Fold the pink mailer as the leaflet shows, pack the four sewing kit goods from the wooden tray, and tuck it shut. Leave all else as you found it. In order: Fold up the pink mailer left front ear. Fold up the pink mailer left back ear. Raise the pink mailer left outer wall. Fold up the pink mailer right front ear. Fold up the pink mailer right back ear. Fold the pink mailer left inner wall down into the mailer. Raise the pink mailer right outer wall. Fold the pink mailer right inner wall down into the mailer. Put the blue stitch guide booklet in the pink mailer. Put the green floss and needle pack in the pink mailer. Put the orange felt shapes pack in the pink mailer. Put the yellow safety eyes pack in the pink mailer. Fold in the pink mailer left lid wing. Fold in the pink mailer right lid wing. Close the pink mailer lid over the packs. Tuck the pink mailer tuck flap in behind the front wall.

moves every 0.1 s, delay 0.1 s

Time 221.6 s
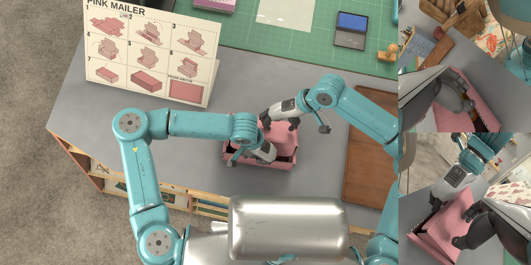C568 R561789368510599495401510514050t515514624i520579625m504579626e636748327 L542802350476596515405474517029t516475624i521432625m504432625e460751351

R498515490503499497500 L500501501
R499509495i502501501 L500498500t499500500
R500505498501500499500 L500494500
Ri502502501 L500490500
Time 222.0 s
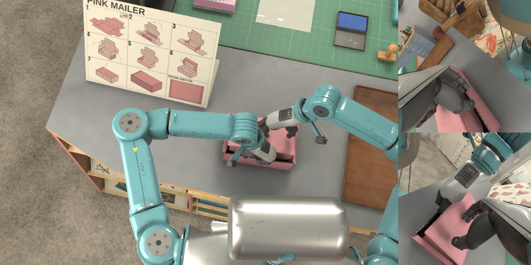C568 R560792365512599498402512514049t515514624i520578625m504579626e637748326 L542802350476596515405473517029t515475624i521432625m505431625e460751351

R501505498 L498487498500499498500t500501500i500499500
R500509496500499499500i502503500 L490483490498498492500m499500500
R499512494502499499500e503501498 L479478482496497485500
R498513494503499499500 L466478486494496482500m499501500
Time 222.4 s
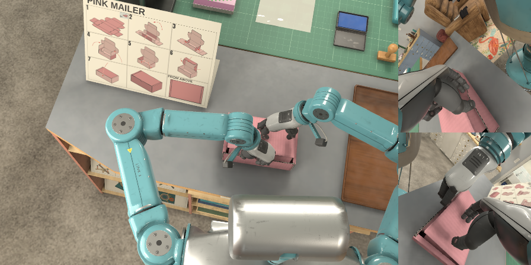C568 R560795364512599500402512513050t515514624i522580626m504579626e638749326 L538795346486598512402484516030t515476624i521431625m504430625e451750348

R498511495503499498500 L457480494493494482500e432504460
R499511495502500498500 L451484503493493484500e434502451
R499510496502500498500 L448486509495492487500
R500507497 L446491513496491491500
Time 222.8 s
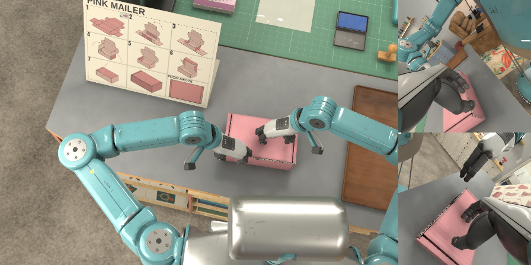C568 R559799362514599504402513514051t515514624i522580626m504579626e639749325 L522788345507600504401506508030t515476624i521431625m504431625e429751335

Ri499500500 L446494517497491494500
L447496520497491495500
L451497519498492496500
L468499512499495498500
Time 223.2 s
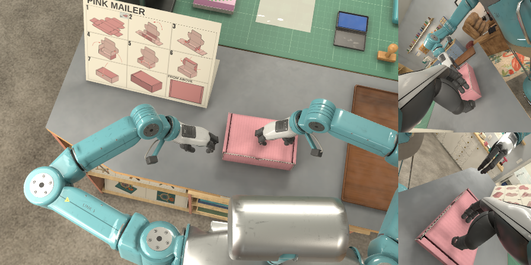C568 R559799362514599505402513513050t515514624i521580625m504579626e639750325 L500785352516599501402516494030t515476624i521431625m504431625e412750313

hold
L499500501
hold
hold
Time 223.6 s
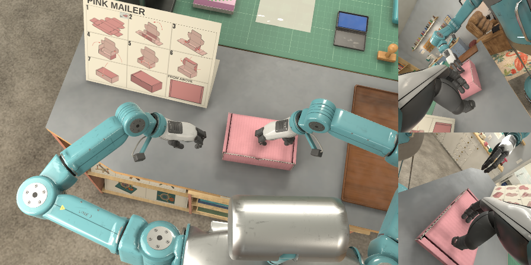C568 R559799362514599505402513513050t515514624i521580625m504579626e639750325 L495785354517598502402517492030t515476624i521431625m504431625e410749307

R502496500500500500500 Lt500506500i500494500m500494500
R504489499500501502500i501500500 Lt500511500i500488500m500488500
R512481496501503506500i500499500 Lt500512500i500488500m500488500
R522477491500506509500
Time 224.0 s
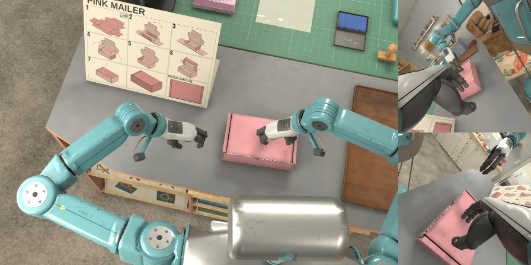C568 R560796361512599505402511514050t515514624i522580625m504579626e640749324 L495785354517598502402517492045t515483624i521423626m504423626e410749307

R532476486500508511500
R537478483500509512500
R540484482500509510500
R542491481500508508500e536499451
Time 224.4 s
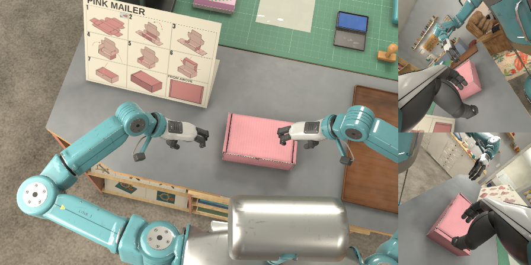C568 R575786355495600505404494527050t515514624i521579625m504579626e659750307 L495785354517598502402517492056t515489624i521418625m504418626e410749307

R543497480500508506500
R544499480500508506500
R544500479499507505500
R541500480499506505500
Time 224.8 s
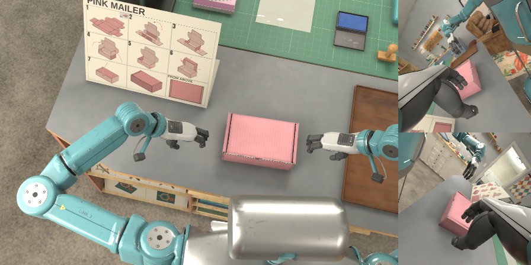C568 R591785347487599507408486537050t515514624i521579625m504579626e669750290 L495785354517598502402517492056t515489624i521418625m504418626e410749307

R526500488500504503500
hold
hold
hold
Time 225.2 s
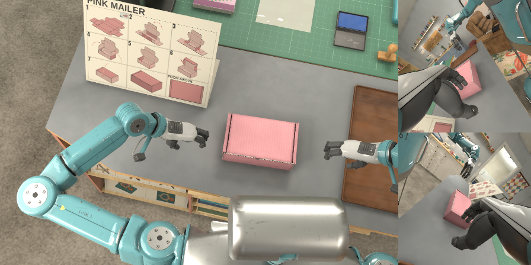C568 R600785343484598508411482541050t515514624i521579625m504579626e673749275 L495785354517598502402517492056t515489624i521418625m504418626e410749307

hold
hold
R500500500
hold
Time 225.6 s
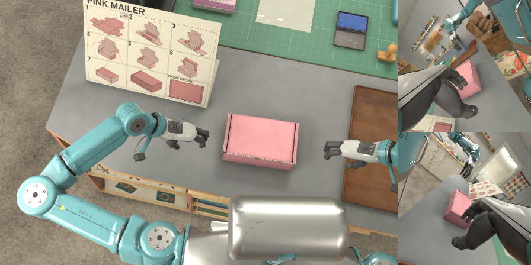C568 R600785343484598507411483541050t515514624i521579625m504579626e673749275 L495785354517599502402517492056t515489624i521418625m504418626e410749307

hold
hold
hold
hold
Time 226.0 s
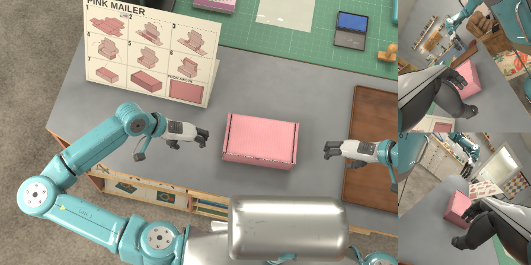C568 R600785343484598507411483541050t515514624i521579625m504579626e673749275 L495785354517598502402517492056t515489624i521418625m504418626e410749307

done
